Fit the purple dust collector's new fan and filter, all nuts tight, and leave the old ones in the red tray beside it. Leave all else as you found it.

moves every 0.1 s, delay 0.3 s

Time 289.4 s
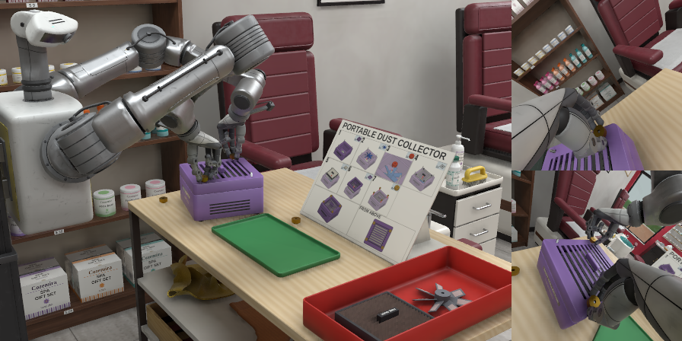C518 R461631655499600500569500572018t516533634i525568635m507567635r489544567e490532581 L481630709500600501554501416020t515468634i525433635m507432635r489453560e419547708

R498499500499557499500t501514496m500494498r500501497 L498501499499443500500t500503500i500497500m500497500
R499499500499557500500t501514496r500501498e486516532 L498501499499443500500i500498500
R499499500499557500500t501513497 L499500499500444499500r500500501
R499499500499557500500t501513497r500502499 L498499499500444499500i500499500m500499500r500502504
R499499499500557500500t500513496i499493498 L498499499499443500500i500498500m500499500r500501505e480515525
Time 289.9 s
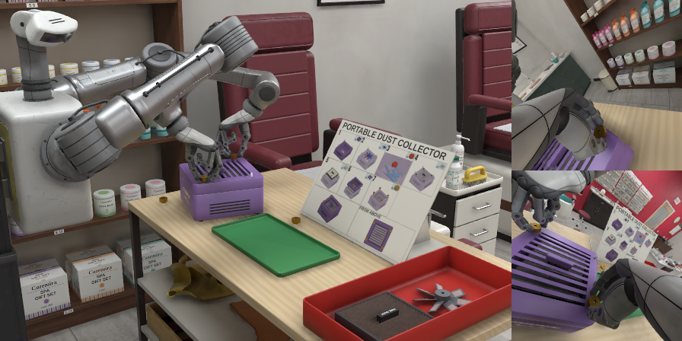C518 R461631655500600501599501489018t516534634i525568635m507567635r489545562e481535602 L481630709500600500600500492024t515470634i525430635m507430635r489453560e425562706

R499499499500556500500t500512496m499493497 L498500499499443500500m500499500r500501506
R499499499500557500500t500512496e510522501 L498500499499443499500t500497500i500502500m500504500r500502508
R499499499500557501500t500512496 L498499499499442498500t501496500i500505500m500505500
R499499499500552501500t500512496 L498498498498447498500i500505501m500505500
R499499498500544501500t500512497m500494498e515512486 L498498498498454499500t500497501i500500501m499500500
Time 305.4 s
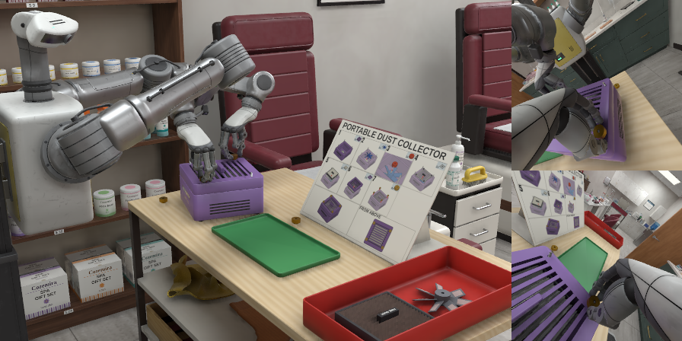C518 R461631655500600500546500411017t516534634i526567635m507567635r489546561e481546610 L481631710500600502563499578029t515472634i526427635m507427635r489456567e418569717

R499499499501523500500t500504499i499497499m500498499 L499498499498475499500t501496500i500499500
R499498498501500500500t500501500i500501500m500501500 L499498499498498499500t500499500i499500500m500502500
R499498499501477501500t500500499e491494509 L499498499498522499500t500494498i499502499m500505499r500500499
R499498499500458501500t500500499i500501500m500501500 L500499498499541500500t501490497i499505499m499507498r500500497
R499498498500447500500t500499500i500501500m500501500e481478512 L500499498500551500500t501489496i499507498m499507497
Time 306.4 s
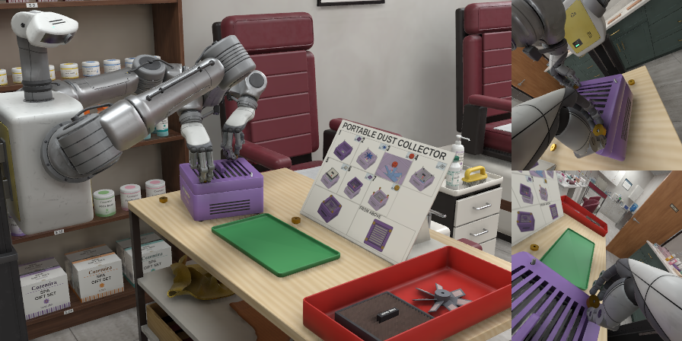C518 R461631655499600500540501408022t516532634i526570635m506570635r489546561e480544610 L481631710501600499557500582018t516465633i525431635m506432635r489456568e416570719

R499499499500445500500r500497507 L498498499502554500500t500490498r500499497
R499499499500445500500t500499501i499499500r500498509 L498498499501554501500t500489497m501505499r500499497e502471487
R499500499501445499500t500503500i499495500m500496500e517490465 L499498500501554501500t500488496m501504499
R499500499501445499500t501504500m500495500 L499498500501554500500t500488496i499503499r500499498
R499499499501450500500t501505500i500495500 L498498500501549500500t500488496
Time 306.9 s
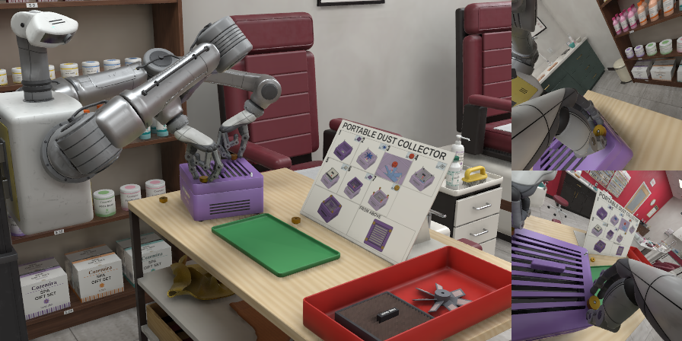C518 R461631656499600500599501484029t515528634i526573635m506573635r489544565e479534603 L481631709501600500600499496018t516467634i525432635m506433634r489455563e425562706

R499499500501458500500t501504500i500495500m500495500 L498498500501542500500t500489497r500499499
R499499500501476500500t501503500i500499500m501500500 L499498500500523500500t500494499i500501500m500502500
R499499500501499500500t500503499i500498499m500498499r500501499 L499497501500499500500t500499500i501500500m500499500r500501501
R499500500500523500500t500508498i499497498m500497498r500501497e491499520 L498497501500476500500t500501500i500499500r500501501
R499500500500541500500t501509497i499495498m500494498r500500497 L498498501500458499500m500499500
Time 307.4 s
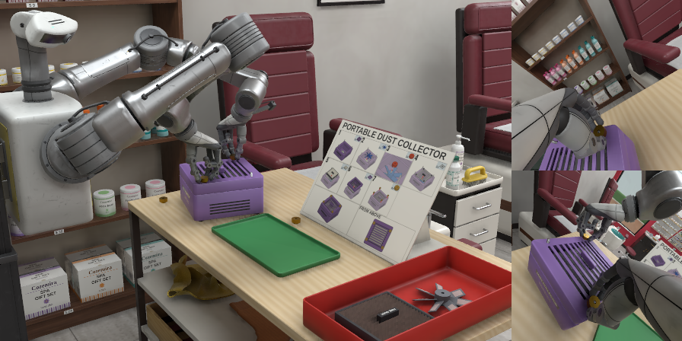C518 R461631655500600500572500569020t515532634i526567636m506569636r489543572e489532583 L481631709500600500557500418018t516467634i525432635m507433635r489454560e419546707

R499499501500551500500t501510497m500494498r500500497 L499498500499448499500t500499499i500498500m500499500
R499499500499554499500t501510497i499495499r500500497e479507543 L499499500499444500500t500500499i500498500m500498500
R499499500499555499500t501511497m499494498r500500497 L499500498499444500500t500502500i500497500m500496500
R499499500499555499500t501511497r500500497 L499500498500445500500
R499499499499555500500t501511497r500501497 L499500498500445500500m500496500r500501502
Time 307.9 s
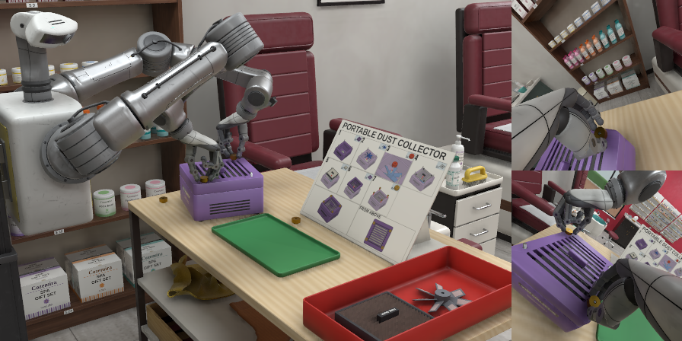C518 R461631655499600501595501531018t516533634i525566635m507568635r489543568e484532593 L481630710501600501587500451022t515470634i525431635m507432636r489455561e423553705

R499499499500554500500t501510497r500501497e496519519 L498500498499445499500t500501500i500499500m500498500r500501506
R499499499500554500500t500510497i499494498r500501497 L498500499499445499500t500501500i500499500r500501506
R498499499500554500500t500511497r500501497 L497500499499445500500t500499500m500501500r500501508
R499499499500554501500t500510497 L498500499499444500500t501496500i500503500m500504500e466502533
R499499499500554501500t500510497r500501499 L499499499498444499500t501495500m500505500
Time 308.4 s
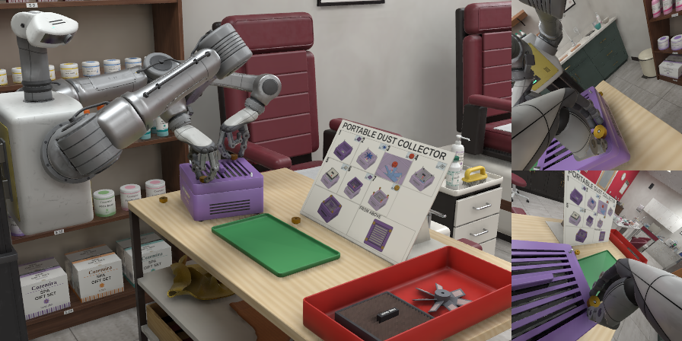C518 R461631655500600501577501436018t516533634i525566635m506568635r489544564e478539608 L482630710501600501588499547028t515471634i525428635m507426635r489456564e423568710

R499499499500549500500t500509497r500501499e513516493 L498498498498449498500t501496500m500505500
R499499499500542500500t500509498 L498498498498456499500t501497500i500499500m500506499
R499498499500523501500t500504499i499497499m500498499 L498497498498475499500t500501500i500499500m500501499
R499498498500500501500t500499500i499500500m500501500r500499501 L499498499498499499500t500496499i500501500m500503499r500500499
R499498499501476500500i500501500 L500499499499522499500t501491497i499504499m500505498r500500497
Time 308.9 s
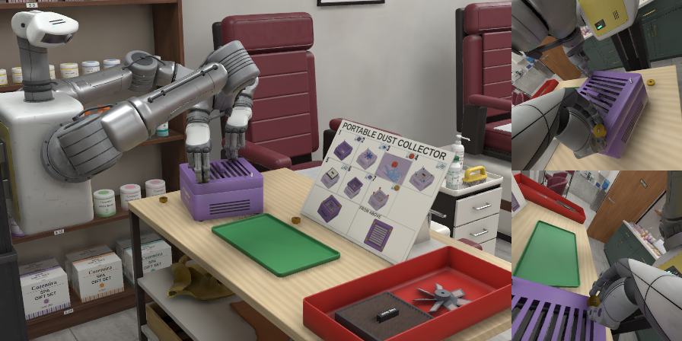C518 R461631656501600500489500401017t516534633i526567635m506567635r489546561e483549608 L481631710500600502510498599021t516467634i526430635m507430636r489457571e404567728

R498498499501457500500i500501500m500502500 L500499499499541500500t501491498m500505498
R499498498500447500500t500499500i500501500e484485511 L499499498500551501500t500492498i500503499r500500497
R500498498500445500500i500501500m500502500 L500498498501554501500t500492498i500504499m499506497r500500497
R500497499500444499500t499496500i500503500m500504500 L499498498501554501500t500491497m499507497r500500497
R499497499500444499500t500497500i500503499 L498498498501554501500t500491497r500500497
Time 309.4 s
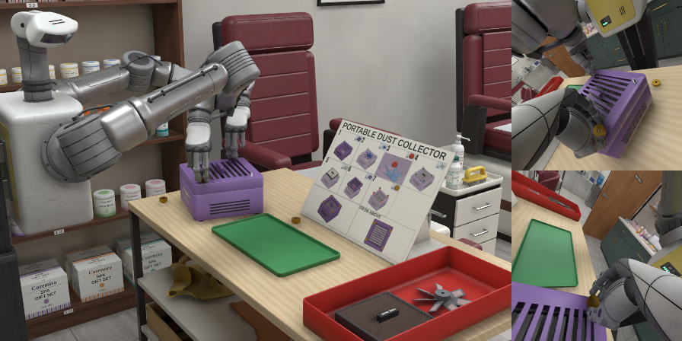C518 R461631656500600500501500400021t516532634i526570636m506569635r489545561e483548609 L481631710501600500521500598019t516466634i525430635m507431636r489457569e407568726

R499498499500444499500i500503500r500499502e498481489 L498498498502554501500t500490497m500507498r500499497
R499499499500445499500t500499500r500499506 L498498498502554501500t500490497r500499497
R499499499500445499500m501501500r500499506 L498497498502554501500t500489497m501505498r500499497e509474481
R500499499501445499500t500499501i499499500m501500500r500499508 L498498499501554501500t500489497
R499499499501444499500t500502501i499495500m501496500 L498498499501554500500t500488497r500499498
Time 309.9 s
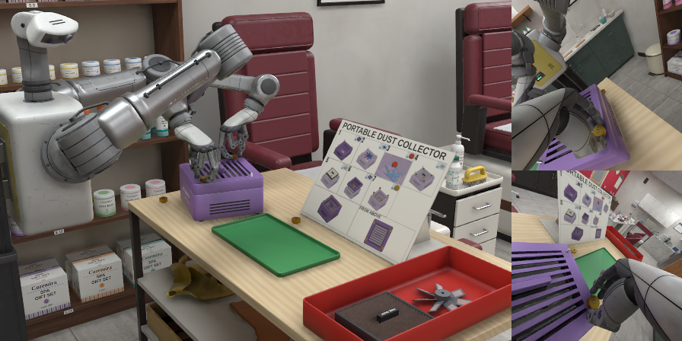C518 R461631656499600500585501447028t515529634i526573635m506573635r489545562e479538607 L482631710501600499593499536018t516466634i525432634m506432635r489456565e424568709

R499499499501444499500t501504501i500494500m500495500e521495458 L498498500501554500500t500489497
R499499500501450499500t501505500i500494500m500495500 L498498500501550500500t500488497m500504499r500498499
R499499500501457499500t501506500i500495500m500495500 L498498500501542500500t500488497
R499499500500470499500t500503499i500498499m500499499 L499498500500528500500t500488497
R500499499500486500500t501507498i499497499m500497499r500500498 L499498501500512500500t500488497
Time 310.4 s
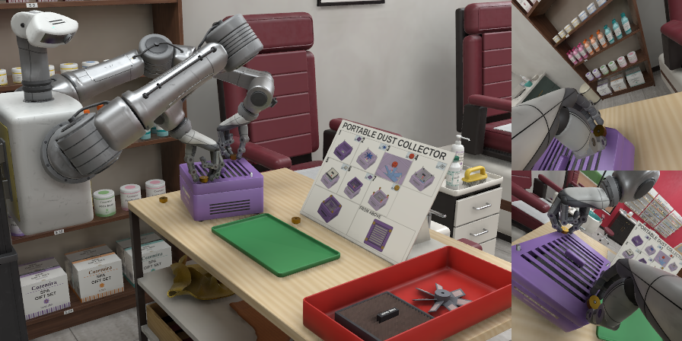C518 R461631655499600500590501543024t515530635i526570636m507570635r489543571e486532591 L481631709500600500580499440018t516467634i525432634m507433635r489455561e422552706

Rt501512496i499495498m500496498r500500497 Lt500489497
Rt501512496m500495498r500500497 Lt500489497
Rt501513497i499493498m499494498r500500497 L499499500500500500500t500489497
Rt501512497r500500497 Lt500489497
R500499500t501512497r500500497 Lt500489497
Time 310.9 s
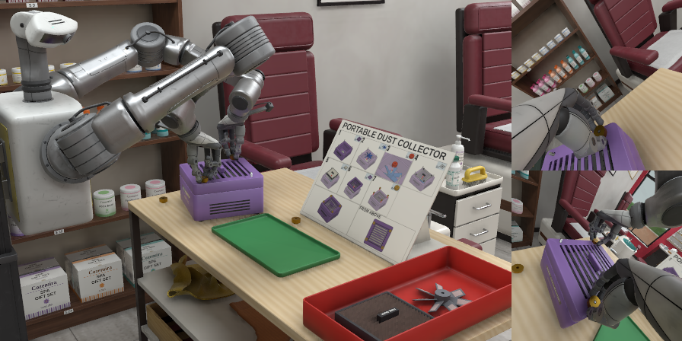C518 R461631655499600500564501577019t516533634i526567635m507568635r489543570e491533579 L481631709500600500548500412018t516467634i525432634m507434635r489453560e418545707

Rt501512496r500500497 Lt500489497
Rt501513496r500501497 Lt500489497
Rt501513496r500501497 L499499500500500500500t500489497
Rt501513497r500501497 Lt500489497
Rt500512497r500501498 Lt500489497
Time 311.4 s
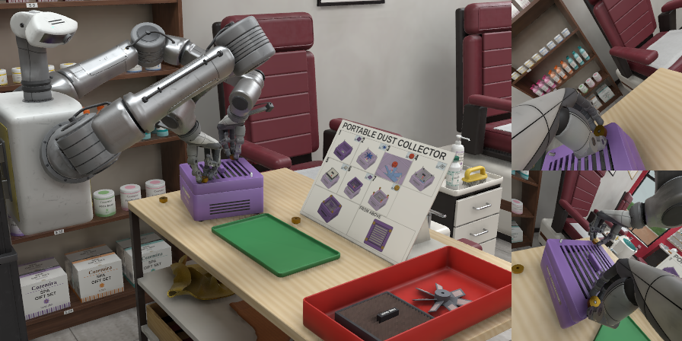C518 R461631655499600500564501577018t516533634i526566635m506568635r489543565e491533579 L481631709499600500547501412018t516466634i525432634m507433635r489453560e418545707

Rt500512497 Lt500489497
R500499500500502499500t500513496r500502499 L499499500500497499500t500493498i500502500m500502499
R500499500500509499500t500513496 L499498500500489499500t500498500i500501500m500501500
R500499500500519499500t500513496i499495498 L499498501500479499500t500501500i500499500m500499500
R500499500500535500500t500512497i499495499 L499498501500463499500
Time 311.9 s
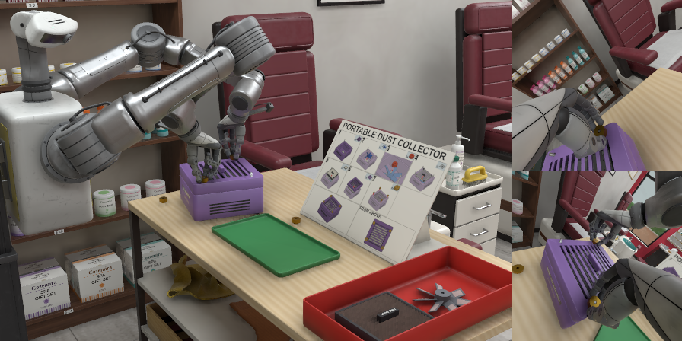C518 R461631655499600500564501577018t516533634i526566635m506568635r489545561e491533579 L481631709499600500547501412018t516466634i525432634m507433635r489453560e418545707

R500499500500549500500t500509498i499497500m500496499e480502543 L499498500500450499500t500500499i500498500m500499500
R499499500499555499500t500510497i499497499 L499500500499445499500t500500499i500498500m500499500
R499500500499555499500t500511497i499496498m501496498 L499501500499444500500t500499500i500500501r500503511
R499500499499555499500t500513496i499495498 L499501499500444500500t500501501i500503501
R499500498499553500500t500513496m500494497e489516527 L500501498500446500500
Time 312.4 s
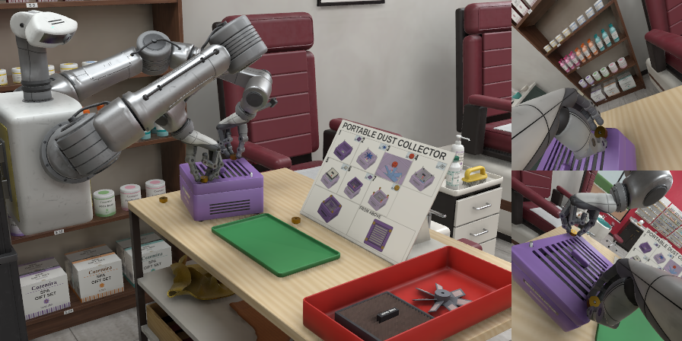C518 R461631655499600501593501537017t516533634i526566636m506567635r489547560e486533592 L481630709500600501584500446022t515469634i526431635m507432635r489453560e423553705

R499499498499546500500t500512497 L499500498500453500500t500499500
R499499498499533500500t500507498i499497499m499495498 L498500498499466499500t500494499i500501499m500503499r500500499
R499499498499510500500t500502500i499499500m500499500 L498500498499489499500t501490497i499503498m500506498r500500497
R499499497500486500500t500499500i499500500m501500500 L499499497499513500500t501488496i499504498m500508497
R499498496501464500500t500499500i499501500m501500500 L499498497500535500500t500490497i499504499r500500497
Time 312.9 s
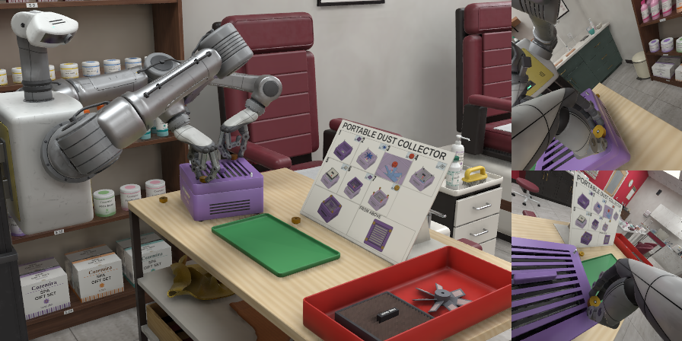C518 R461631656500600501583500444017t516534634i526565635m507569635r489547560e479539608 L482631710500600501592500538023t515470635i526432636m507430636r489456571e425568709

R499498497500450500500t500499500m501501500 L500498497501549500500t500490497r500500497
R499498498500444500500t500499500i500501500m500502500 L499498496501554500500t500491498r500500497e505473486
R499499499500443500500t500497500i500504500m500504500 L499498496500555500500t500490498m500506498r500500497
R499499499501443500500t499496499i500504499e520492459 L498498497500556500500t500490497r500499497
R499499498501446500500 L498498497501554500500t501489497r500499497
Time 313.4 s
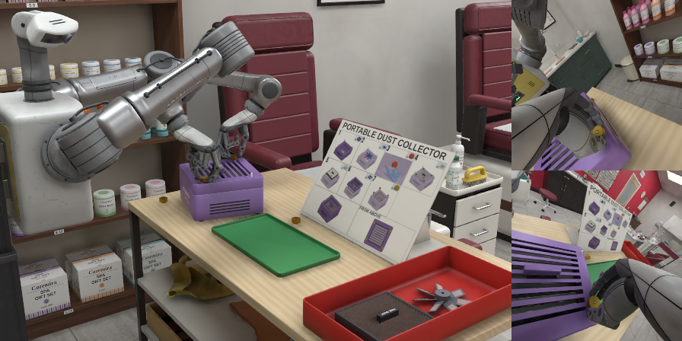C518 R461631656500600500596500473021t515532634i526567635m508570636r489547560e480537604 L481631710500600500600500507017t516466633i525434635m507431635r489456567e425564707

R498498499501452500500t500499500i500503500r500498504 L499498499501547500500t500489497m500504499r500499497
R499499500501463500500m499500500r500499506 L499498499500536501500t500489497
R499499500501479500500r500499506 L498499499500519500500t500489497r500499498
Rr500499506 L498499500500506499500t500489497
R498499500501498500500r500498505 Lt500490497m500503499r500498499
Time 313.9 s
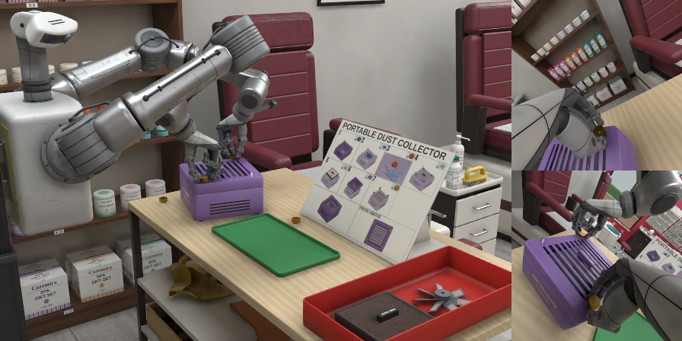C518 R461631655500600499577501564029t515528634i526572635m508574636r489546561e489533584 L482631709501600500562500422018t516467634i525434635m507433635r489455562e420548707

R499499500t500499500 Lt500488497i500505499
R499497499 L499499500t500492498i500504499m500502499r500499500
R499492499r500500501 L499498500t500498500i500501500m500501500r500501500
R500487500500501500500 L498496500t500501500i499499500m500499500
R502481499500503500500e495488493 L498491500
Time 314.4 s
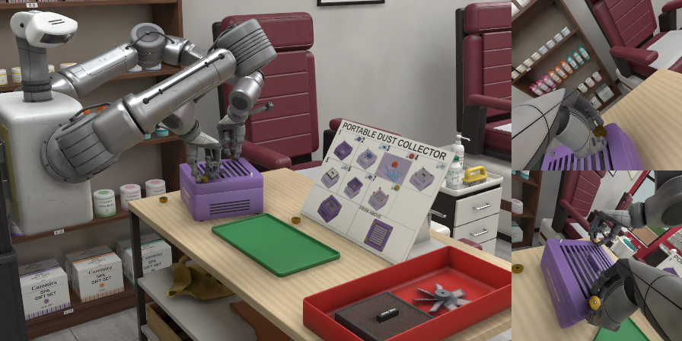C518 R461631655500600500564500577029t515528634i526573635m507574636r489543570e492534579 L481631709500600500548500412018t516467634i525433635m506433635r489453560e418546708

R506478497500507500500 L498487499t500498500m500500499
R514478494500510499500 L496485498500501500500t500499500m500499500r500500501
R524481492500513500500 L492486497500502500500t499503500i501496500m500495500r500502505
R535485489500516500500 L481488493500503500500t499507500i501493500m500492501r500501506
R541489486500518500500 L469491489500504500500t499506500r500501506
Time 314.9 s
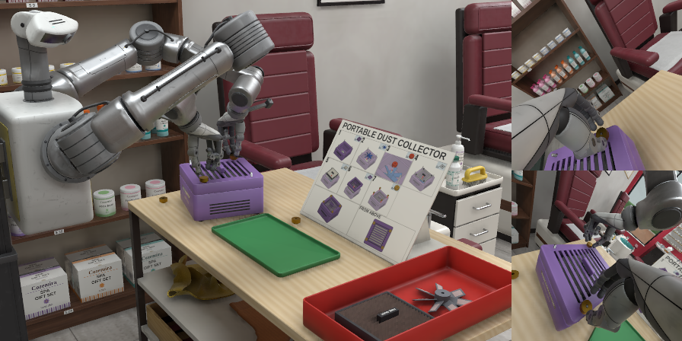C518 R463624655500600500568500574030t515527634i526573635m507574636r489543571e490529575 L481628709501600500548500412020t515468634i525432635m506432635r489454560e417544708

R544492485500519499500 L457492486500506500500r500501506e475480511
R544495485500519499500 L450494483500508501500r500501505
R544497485500519499500 L446497482500508501500
R544499486499518500500 L446501482499508501500
R539499488500516500500e503505493 L448505482499507501500
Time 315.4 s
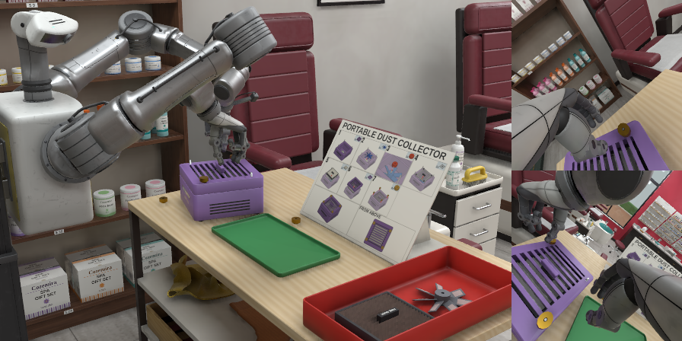C518 R482617649500600501586500550030t515527634i526573635m507574636r489543571e491527564 L469622705501600500541500409033t515474634i526425635m506425636r489456568e408535712

R532500490500514499500e501503497 L450511483500507502500
R521499493500510499500 L456517485500507502500
R512499495500505499500 L463524488499506501500e499507505
R505499498500502499500 L471532490499506501500e509512503
L478537492500506501500
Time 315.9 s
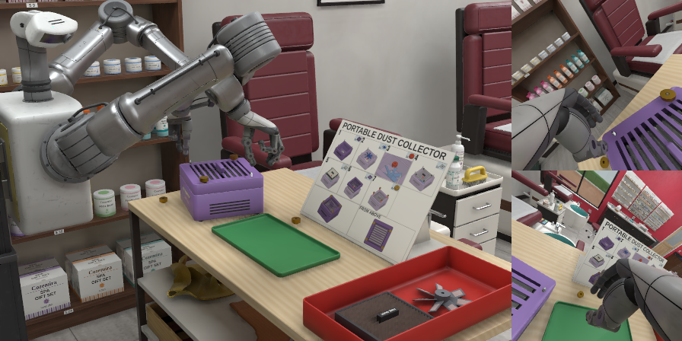C518 R503616641499600501598501522030t515527634i526573635m507574636r489543571e493530557 L441624697501600501527500404033t514474634i526425635m506425636r489457571e394529718

R499500500 L485538495500506501500
L491535497500506501500
L495526498500504500500
L497516499500502500500
L498507499
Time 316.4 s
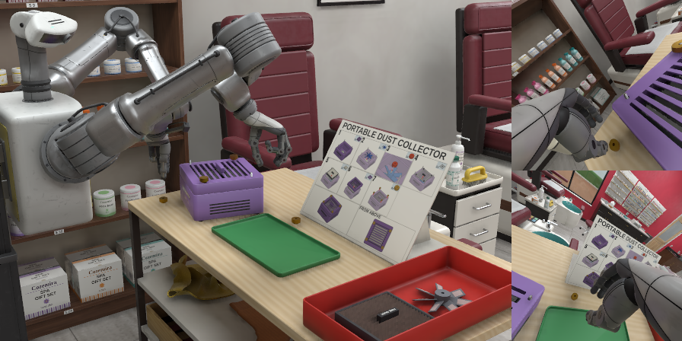C518 R507616640500600501599500517030t515527634i526573635m507574636r489543571e493530557 L428641692501600500516500401033t514474634i526425635m506425636r489457571e398536720

hold
hold
R501503500500502500500t500499500i500502500 L500503500
R503507501500505500500t500498500i500503500m500501499 L500509500
R507514503499509500500 L500516500
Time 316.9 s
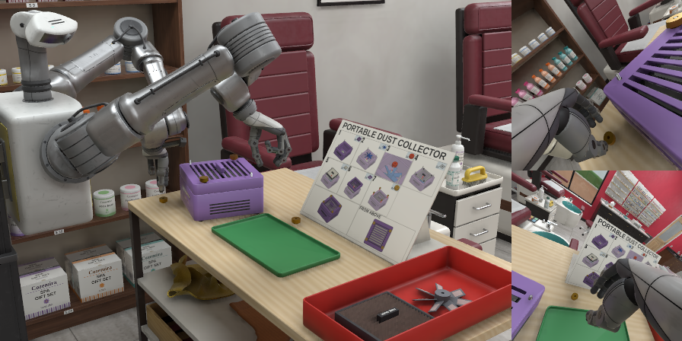C518 R506616640500600501599500517030t515527634i526573635m507574636r489543571e493530557 L426650692500600500512500401033t514474634i526425635m506425636r489457571e403542721

R511520505500512500500t500499500m500501500 L500520500
R514526507500516500500 L500518500
R516529507500518500500 L499511499t500497500i500501500m500502500
R516530507500519499500 L499505499t501494500i500505500m500506500
R516531507500520499500 L499502499i500508500
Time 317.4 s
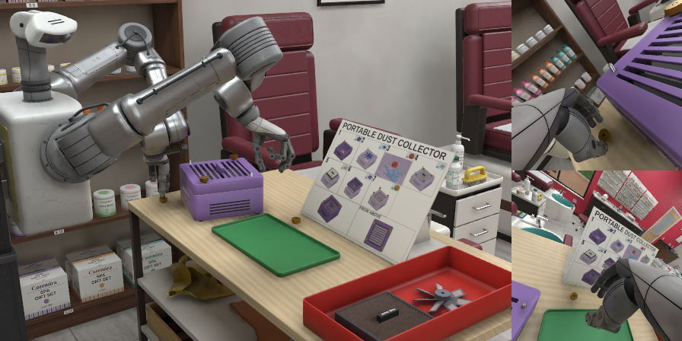C518 R510622642500600500600500505034t514526634i526576635m507575635r489543571e495533563 L427656692500600500512500401033t514474634i526425635m506425636r489457571e406547721

R516531507500520499500 Lt501495500i500505500m501506500
R516531507500519499500 Lt501496500i500505500m501506500
R515527506500516499500 Lt501496500i500504500m500505500
R512523505500514500500 Lt500496499i499502500m500502499
R508516504501510500500 Lt501491498i499502499m499503498r500500498
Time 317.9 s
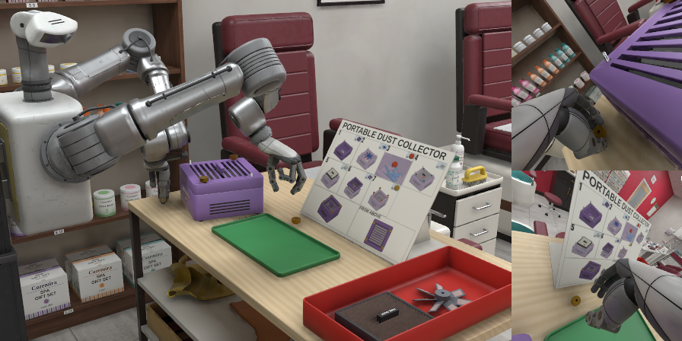C518 R519638646500600500595500469034t514526634i526576635m507575635r489543571e498546578 L427660692500600500512500401022t515469634i526431635m507431636r489457571e407550721

R505509502501506499500 Lt501487496i499504498m500505497r500500497
R502503500 Lt501491497i500503499m500505498r500500497
Lt501490498i499506499m500507498r500500497
Lt501491498r500500497
Lt501490498r500500497
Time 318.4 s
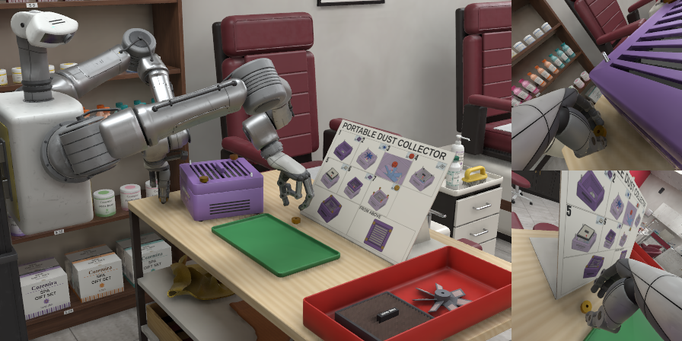C518 R525650648500600500586500448034t514526634i526576635m507575635r489543571e498556586 L427660692500600500512500401018t516467634i525433635m507432636r489456569e407550721

R499500499 Lt501489497r500499497
R500503497 Lt501489497i500504498r500499497
R500508496 Lt501489497r500499497
R501515496 Lt501489497r500499497
R500520497 Lt501490497i499504499
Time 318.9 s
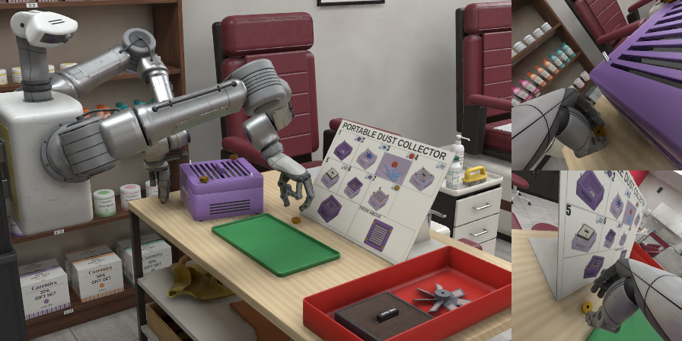C518 R525650648500600500586500448034t514526634i526576635m507575635r489543571e498557586 L427660692500600500512500401018t516467634i525434636m507433636r489456565e407550721

R500518497 Lt501490497r500499499
R499512498t500502500i500499500m500498500 Lt501490497r500499499
R499505499t501505500i500496500m500495500 Lt500490497
Rt501508500i500492500m500491500 Lt500490497
R499500500t501504500i500490500m500495500 Lt500490498
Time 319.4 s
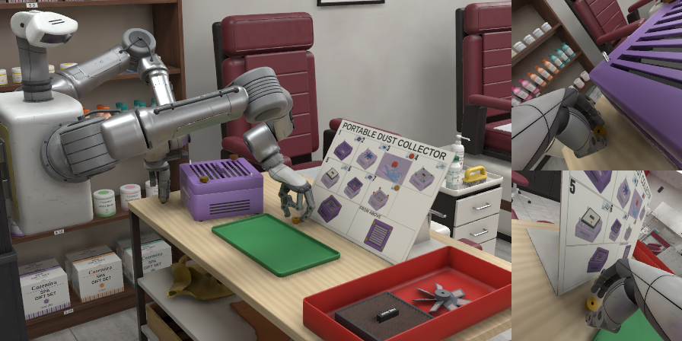C518 R526658647500600500586500448034t514526634i526576635m507575635r489543571e499561587 L427660692500600500512500401018t516467634i526433635m507433636r489455561e407550721

Rt501503500i500496500m500495500 Lt500490498
Rt500498500i500496500m500499500 Lt500490497
R500499499t500505499i499500500m500497499r500500499 Lt500489497
Rt501510498i499497499m500495498r500500497 Lt500490497
Rt501513496m500494497 Lt500490497
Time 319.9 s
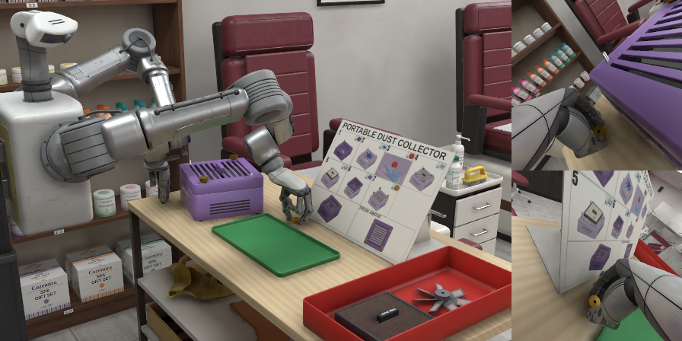C518 R526660647500600500586500448021t515531634i526567635m507569636r489543571e499563588 L427660692500600500512500401018t516467634i526433635m507433636r489454560e407550721

Rt501509498m500495498r500500497 Lt500490497
R499499498t501509498i500496499m499494498r500500497 Lt500490497
Rt500509498m499493498r500500497 Lt500490497
Rt500509498r500500497 Lt500490497m500506497
Rt500510498r500501497 Lt500490498
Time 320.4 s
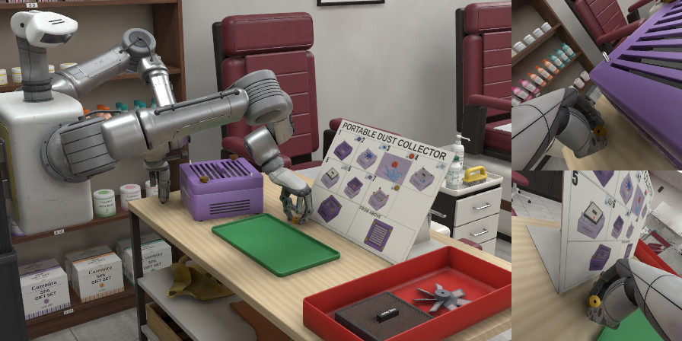C518 R526660647500600500586500448018t516533634i525567635m507568635r489544568e499563587 L427660692500600500512500401018t516467634i526433635m507433636r489454560e407550721

Rt500510498r500501497 Lt500490498
R499496499t500510498r500501497 L499497499500501500500t500490498
R499491499500499500500t500510497 L499492499500502500500t500489497e497491499
R498481500500497500500t500510497r500501498e498488498 L499487499500505499500t500489497
R495471501500493500500t500510497e497480496 L499483499500509500500t500489497
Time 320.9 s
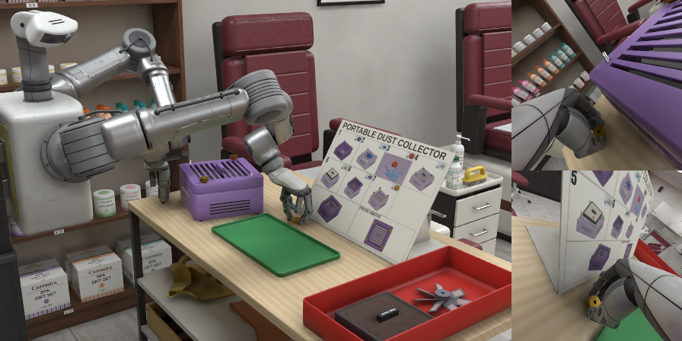C518 R526660647500600500586500448018t516533634i526567635m506567636r489544563e499562587 L427660692500600500512500401018t516467634i526434635m507433635r489454560e407550721

R490462505500490500500t500509497r500502499 L499481500500513500500t500490497
R483458508500488500500t500510497i499496499 L499478500500516500500t500489497
R476459512500486500500t500512497i499495499m500493497 L500476500500517500500t500489497
R470461516500485500500t500513497m500492497 L500475500500518500500t500487497i499505499m499507498
R464465520500485500500t500514496i499494498 L500475500500519500500t501486496i499506498m499508497
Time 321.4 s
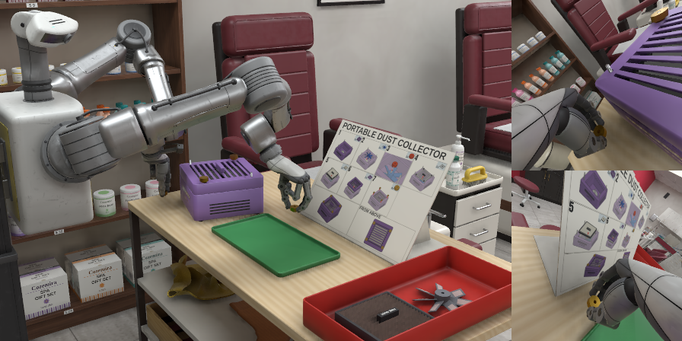C518 R524649648500600500590500456018t516533634i526567635m506567636r489546560e498553584 L427653692500600500499500400018t516467634i526434635m507433635r489454560e403543720

R460470521499486500500t500511497i499495498m500493497 L501474500500519500500t501485496
R461476521499487501500t500510497i499496498 L502474500500519500500t500486496
R465481519500488501500t500509497i499497499m500494497 L503474500500518499500t500486496e465480503
R472486514501490500500t500510497 L503475500500518499500t500486496e462483503
R481491508500493500500t500510497m500494498 L504475501500519500500t500486496e460487505
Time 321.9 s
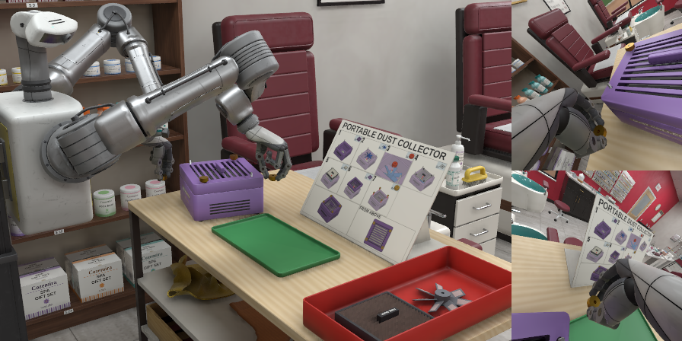C518 R508629657501600500598499482018t516533634i526566635m507567636r489547560e493540585 L427640692500600500465500406017t516466634i526434635m506433636r489454560e390531722

R490494504t500510498 L505475502500519500500t500486496e459491506
R496497501500499501500t500510498 L508475502500519500500t500486496e460494505
Rt500509498 L510478502500519500500t500486496e464499505
Rt500510497 L513480504500518500500t500486496e470502505
Rt500510497 L516485505500518499500t500486496e478504506
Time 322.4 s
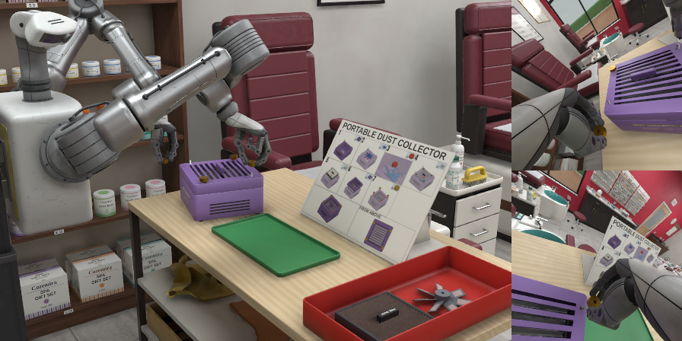C518 R495623664501600500600499497018t516533634i525567635m507567636r489547560e489535589 L429627693500600500435500424017t516466634i526434635m506433636r489454560e369522725

Rt499509497 L519491506499518499500t500486496
Rt499509497 L522497508500518500500t500486496
R500500499t499509498 L523501508500518500500t500486496
Rt499509498 L521504507500517499500t500486496
Rt499509498 L516508505499516499500t500486496
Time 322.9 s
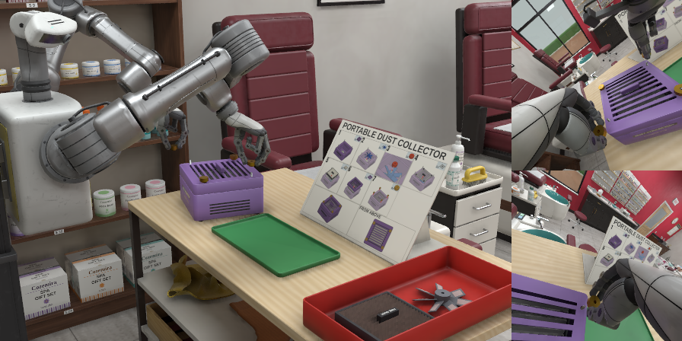C518 R495623665500600500600500497018t516533634i525567635m507568636r489547560e489536589 L437618696500600500413500451017t516466634i526434635m506433635r489454560e355523727

Rt499510497i500497499 L510509503499512499500t500486496
Rt499510497 L504508501500508499500t500486496
Rt499510497 L501505499500504500500t500486496
Rt499509497 Lt499488496m500507497
Rt499509498 Lt499490497i499504499m500506497
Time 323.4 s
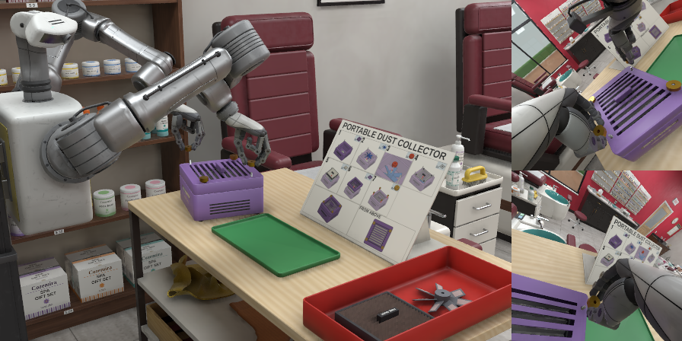C518 R495623665500600500600500497018t516532634i525566635m507567636r489547560e489536589 L447621700500600500402500478017t516466634i526434635m506433635r489454560e356528731

Rt499509498 Lt499490497m500506498
Rt499509498 Lt499490497
R499500499t499510498 L500500498t499490497m500505498
R499501499t499510497 L500501497t499490498e506498499
R499503500t499510497 L500503497t499490498e507498499
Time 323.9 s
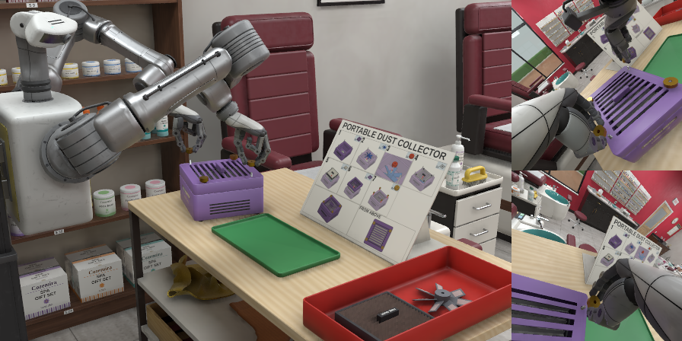C518 R495623665500600500600500497018t516532634i526566635m507567636r489547560e489536589 L448623700500600500402500482017t516467634i526434635m506433635r489454560e356529731

R499503500t499510497 L500503497t499490498
R499503500t499509497 L499504496t499490497
R499503500t499509498 L499504496t499490497
R499503500t499509498 L500503497t499490497
R500503500t499509498 L500503497t498490497
